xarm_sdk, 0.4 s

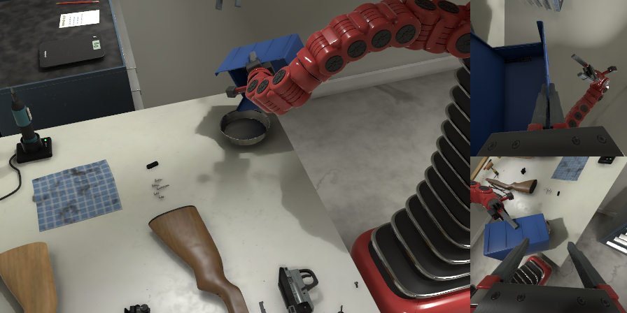R 634 -364 1217, 30 56 -77, 46 -79 -40, 80. L 612 -177 1141, -17 -97 -15, 36 -20 91, 3. Camera 983 1198 2043, -16 -73 -67, -97 26 -5
right.set_servo_cartesian([634.3, -363.9, 1217.5, -152.6, -29.6, 16.0])
right.set_gripper_position(850)
left.set_servo_cartesian([612.5, -177.3, 1141.2, 99.4, 22.7, -6.0])
left.set_gripper_position(29)

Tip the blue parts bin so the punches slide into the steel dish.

right.set_servo_cartesian([634.2, -363.8, 1217.6, -152.7, -29.6, 16.1])
left.set_servo_cartesian([632.8, -151.1, 1136.4, 87.6, 29.3, -5.9])
left.set_gripper_position(14)
